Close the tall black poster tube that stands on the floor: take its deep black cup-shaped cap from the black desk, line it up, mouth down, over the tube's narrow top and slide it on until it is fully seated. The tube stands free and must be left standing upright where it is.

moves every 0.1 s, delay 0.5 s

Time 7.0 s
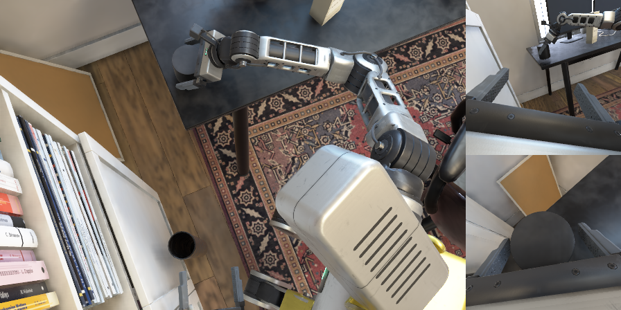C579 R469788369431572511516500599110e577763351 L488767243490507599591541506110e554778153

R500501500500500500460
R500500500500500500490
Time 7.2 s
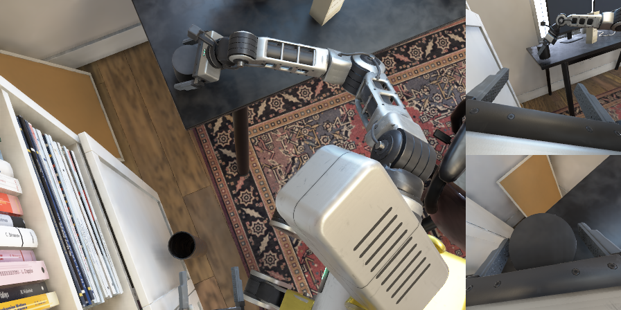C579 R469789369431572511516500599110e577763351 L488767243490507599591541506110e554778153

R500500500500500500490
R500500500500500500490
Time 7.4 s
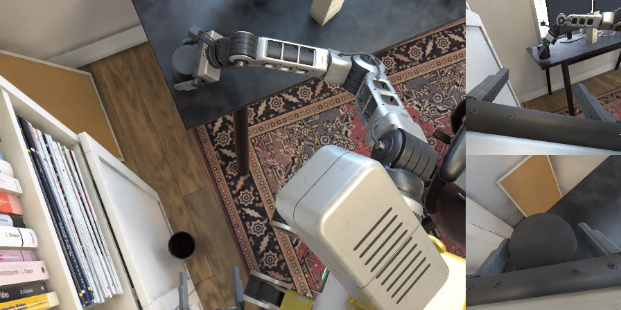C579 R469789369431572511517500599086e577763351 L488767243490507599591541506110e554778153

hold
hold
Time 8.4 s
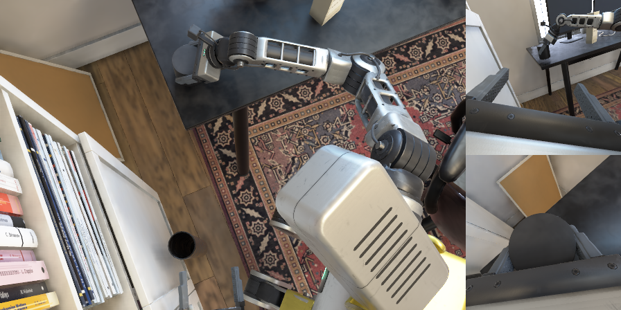C579 R469788369431572511516500599078e577762352 L488767243490507599591541506110e554778153

R499498444499488503500
R499499445498489503500
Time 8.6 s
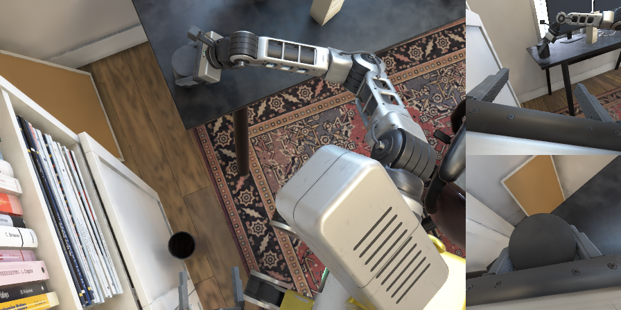C579 R469784364430571508511500599078e577762352 L488766243490507599591541506110e554778153

R499498444498489503500
R500498444499489503500
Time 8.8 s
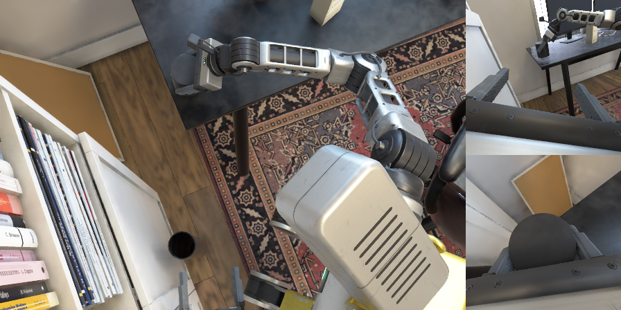C579 R469782354428570502503501600078e578763351 L488767243490507599591541506110e554778153

R500498444499488503500
R500498445499488503500
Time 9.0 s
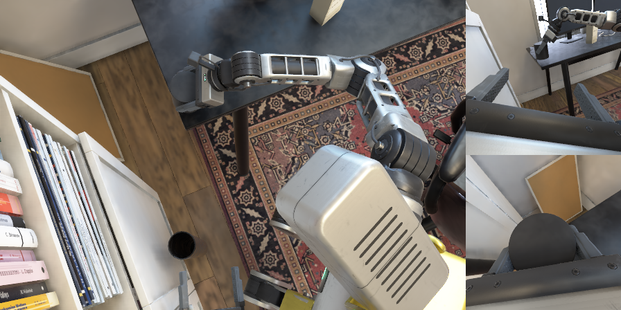C579 R468781342427568495495501600078e577765350 L488767243490507599591541506110e554778153

R500499445499489503500
R500501445499489503500
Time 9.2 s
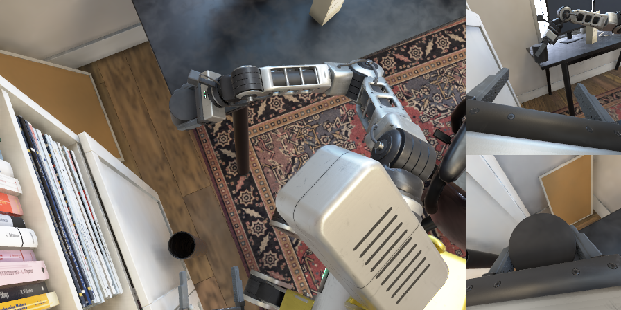C579 R468781330426566488487502599077e576767347 L488766243490507599591541506110e554778153

R500504446499489503500
R500508448499489503500
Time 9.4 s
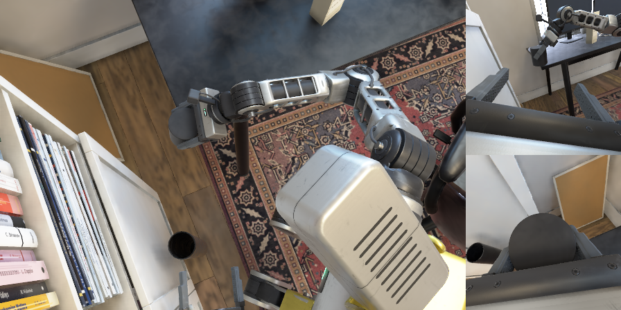C579 R468780318426564482479502598078e574770345 L488767243490507599591541506110e554778153

R501513451499489503500
R501516456499489502500
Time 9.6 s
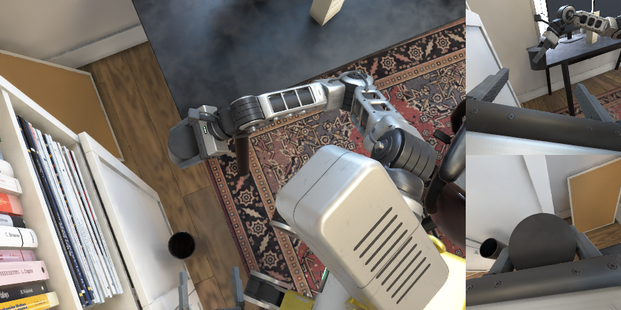C579 R468780306426563475470502595078e571772342 L488767243490507599591541506110e554778153

R501520459499490502500
R500523461499491502500
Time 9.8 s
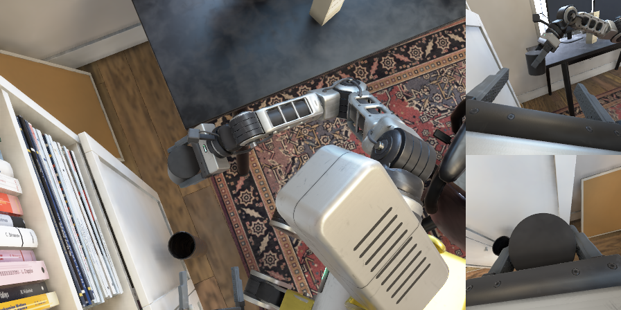C579 R468780294427561469462502593078e568775338 L488767243490507599591541506110e554778153

R501524463499491503500
R501523465499491503500
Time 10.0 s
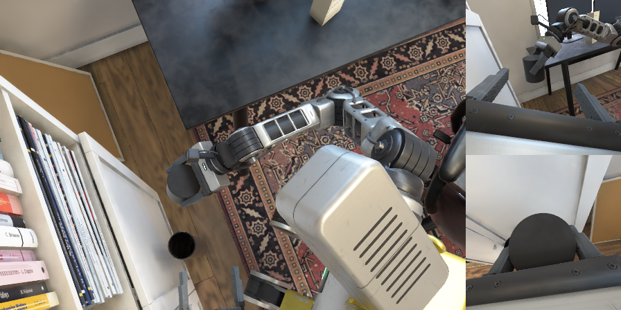C579 R468782283428559463455502589078e566778334 L488767243490507599591541506110e554778153

R501519472499493502500
R501513481499495501500
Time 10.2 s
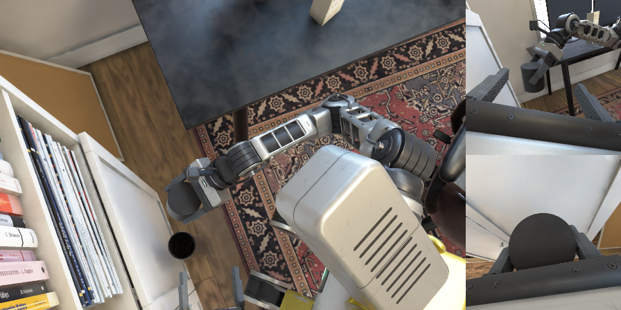C579 R467786274431558457448501585078e565780330 L488767243490507599591541506110e554778153

R501506491
hold
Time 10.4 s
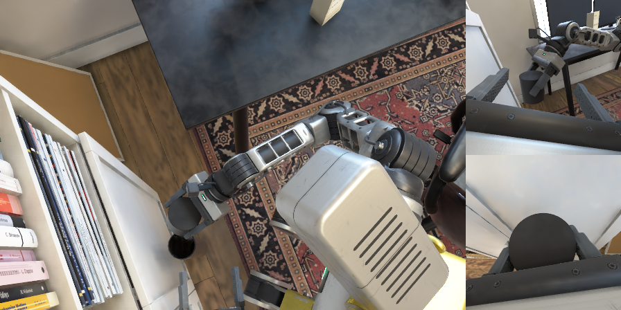C579 R467791266433556452442501582078e564781326 L488767243490507599591541506110e554778153

hold
hold
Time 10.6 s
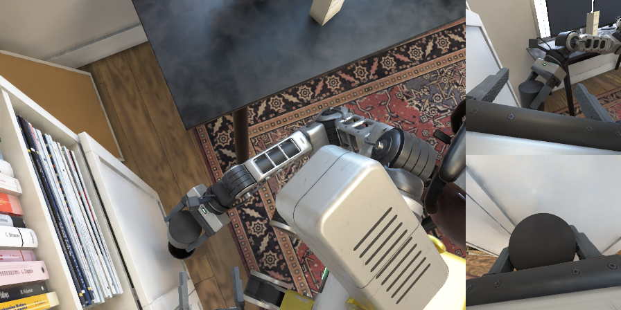C579 R468796259435555447437500578078e563783324 L488767243490507599591541506110e554778153

R500501501
R500503501
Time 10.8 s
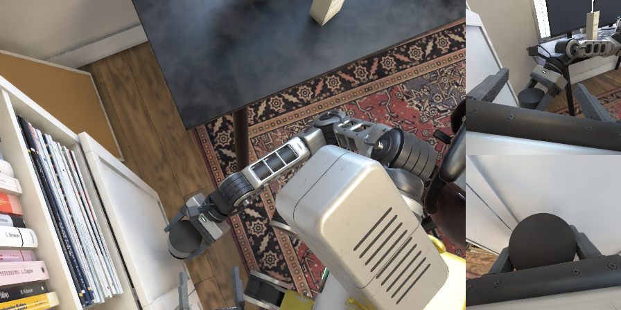C579 R468799255436554445435500576078e563783323 L488767243490507599591541506110e554778153

R500506501
R500506501
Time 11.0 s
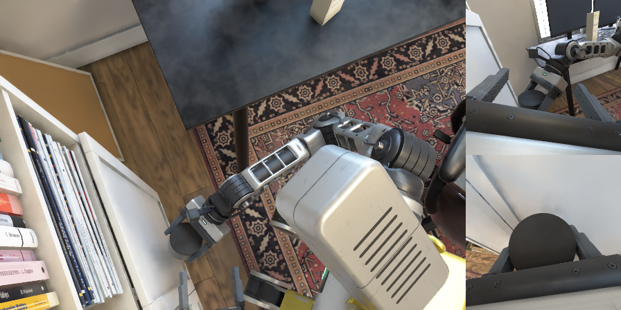C579 R468799255436554445435500576078e563783323 L488767243490507599591541506110e554778153

R500505500
R499504498
R497503497
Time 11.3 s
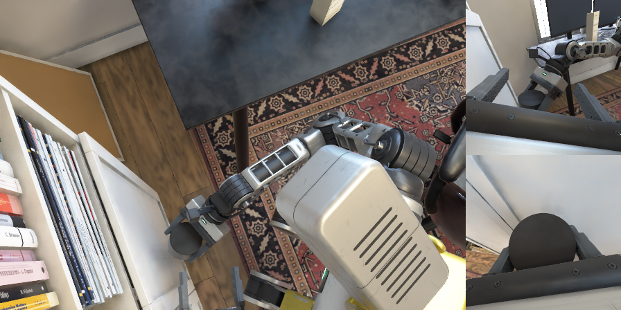C579 R468799255436554445435500576078e563783323 L488767243490507599591541506110e554778153

R496502497
R496501497
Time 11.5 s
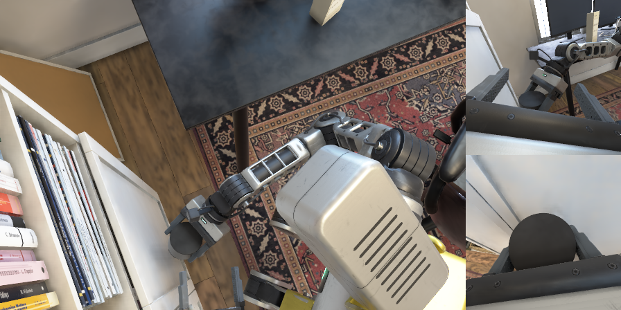C579 R468801255436554445435500576078e564783323 L488767243490507599591541506110e554778153

R497502497501500499500
R498504498502500498500
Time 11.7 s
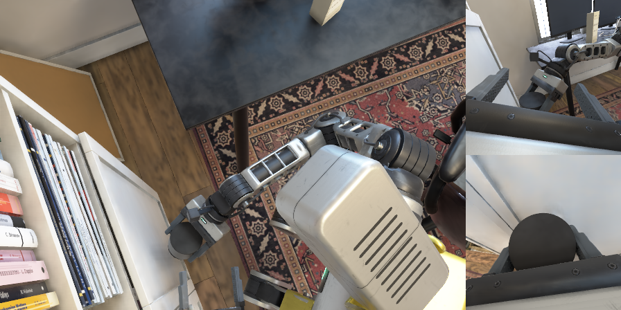C579 R468802255436554445435500576078e564783323 L488766243490507599591541506110e554778153

R498506499503500497500
R499506499504500496500
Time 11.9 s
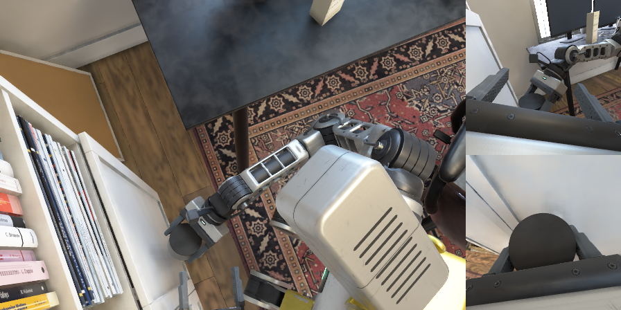C579 R467802254436554445435501576078e563783322 L488767243490507599591541506110e554778153

R499506499504500495500
R499506499504500495500
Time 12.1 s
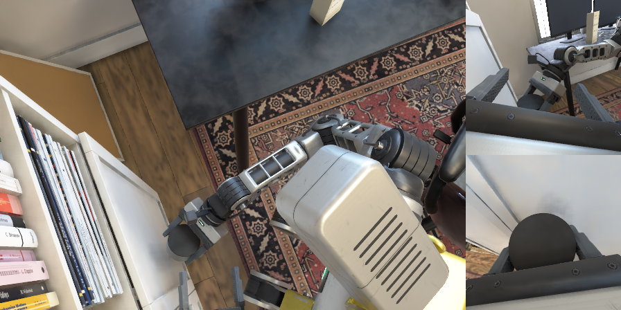C579 R466802254437555445435500576078e562783321 L488766243490507599591541506110e554778153

R499506499504500495500
R499506499504500495500
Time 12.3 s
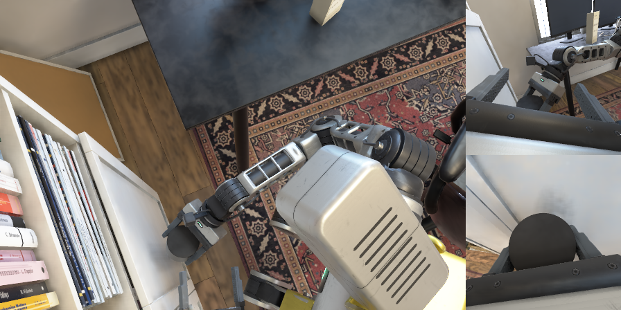C579 R466804254438557447435500576077e561783320 L488767243490507599591541506110e554778153

R499505500503500496500
hold
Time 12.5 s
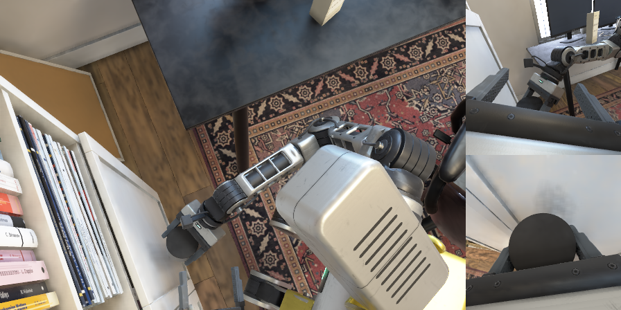C579 R465805253440561448435500576078e559783320 L488767243490507599591541506110e554778153

R500500500
hold
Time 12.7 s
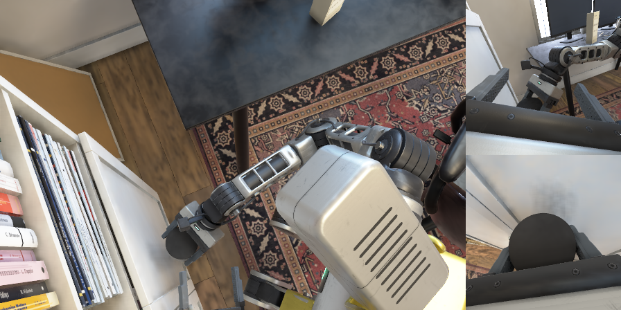C579 R465806253442565450435500576078e557783319 L488767243490507599591541506110e554778153

hold
R500504500501500499500
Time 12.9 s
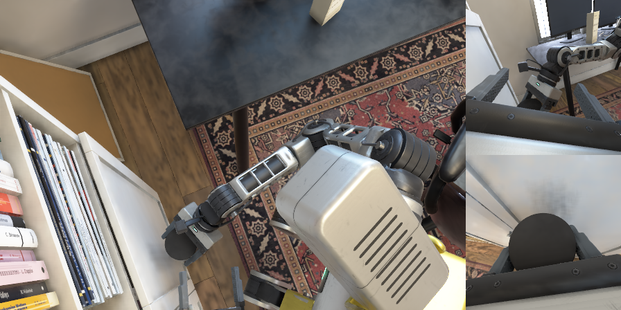C579 R465808253444568452435501576078e555783318 L488767243490507599591541506110e554778153

R500510499503500498500
R500517499503500497500
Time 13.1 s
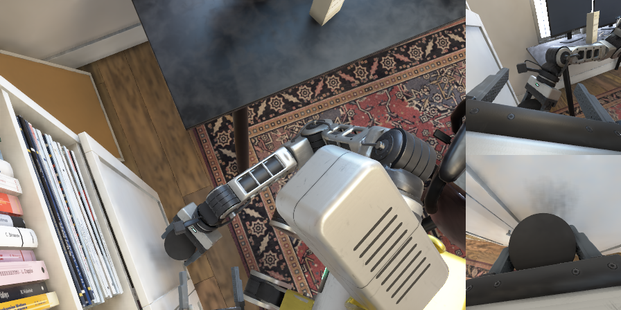C579 R465808253445568452435501576078e555783318 L488767243490507599591541506110e554778153

R500523500502500498500
R500525501
R500524500
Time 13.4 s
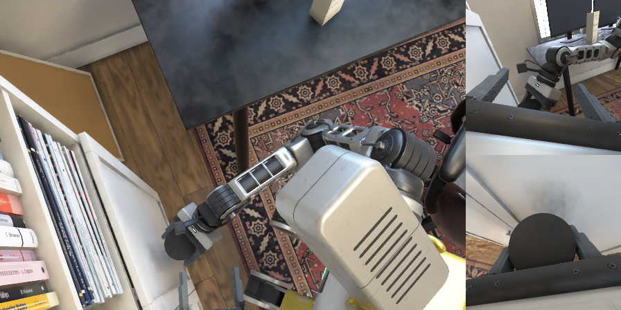C579 R465808253445569452435501576078e555783318 L488766243490507599591541506110e554778153

R500521500
R500518500
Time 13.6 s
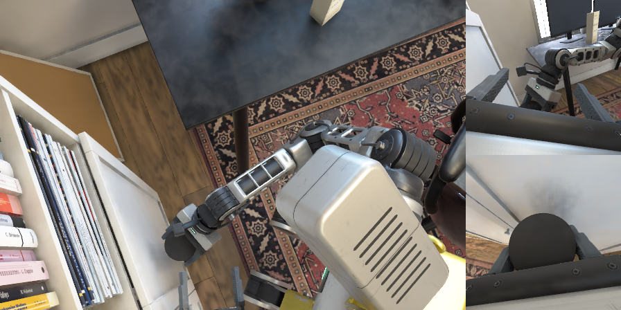C579 R465812253446571454435500576077e554783317 L488767243490507599591541506110e554778153

R501514500
R502514501
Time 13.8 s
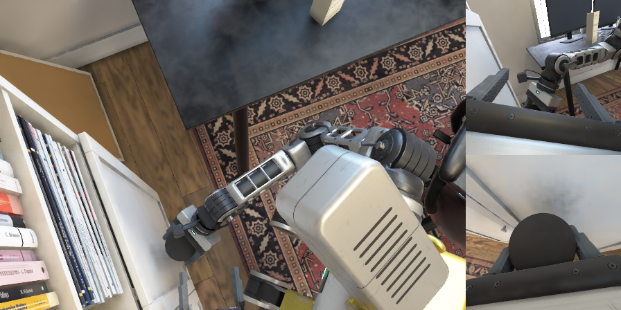C579 R465817253447572455435500576078e555783316 L488767243490507599591541506110e554778153

R502515501
R502515502501500498500
